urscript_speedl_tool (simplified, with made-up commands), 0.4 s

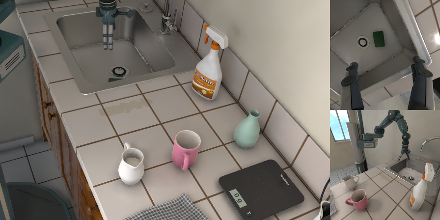R -90 892 1254, 11 99 0, -6 0 -100, 106, tips 0 -64 122, 10 63 123, -10 63 124. Camera 1012, 9 70 71, 99 -12 0

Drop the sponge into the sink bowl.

speedl(in_tool([0.000, 0.000, -0.004, 0.00, 0.00, 0.00]), a=5)
rq_move(0)
set_thumb([0.000, 0.000, 0.000])
set_index([0.000, 0.000, 0.000])
set_middle([0.000, 0.000, 0.000])
